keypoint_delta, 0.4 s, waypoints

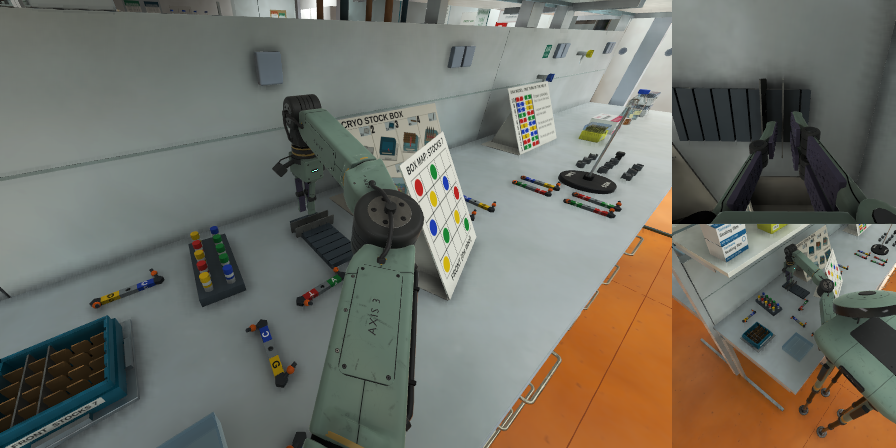R -75 381 630, 0 100 0, -58 0 82, 16. Base. Camera 452, 0 57 82, 100 0 0

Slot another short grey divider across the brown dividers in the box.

R501522499499499498500499499 B500500500
